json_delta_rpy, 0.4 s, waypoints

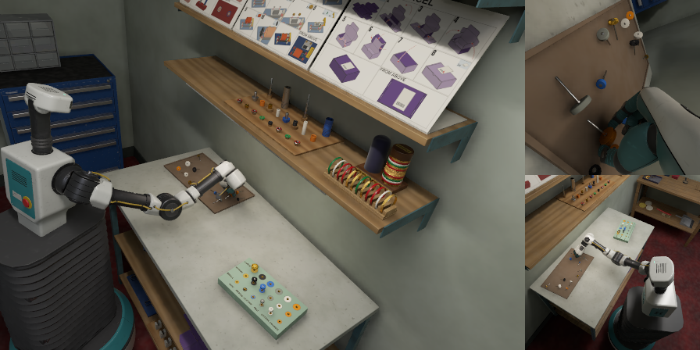R 664 -427 25, 45 -12 -88, 27 96 0, 14, tips 15 26 124, 15 66 126, 6 44 74, -10 40 66, -22 39 60. Base. Camera -628 -1187 1189, 75 35 -57, 50 -86 13

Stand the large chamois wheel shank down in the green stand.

{"arm": {"position": {"x": -0.7, "y": -2.7, "z": 4.0}, "grip": 0.00, "thumb": {"thumb_x": 1.0, "thumb_y": 4.0, "thumb_z": -1.0}, "index": {"index_x": 0.5, "index_y": -4.8, "index_z": -1.4}, "middle": {"middle_x": 0.0, "middle_y": 0.0, "middle_z": -3.0}, "ring": {"ring_x": 0.0, "ring_y": 0.0, "ring_z": -3.0}, "little": {"little_x": 1.0, "little_y": 0.0, "little_z": -3.0}}, "base": {"forward": 0.1, "left": 0.3, "turn_left": 0.1}}
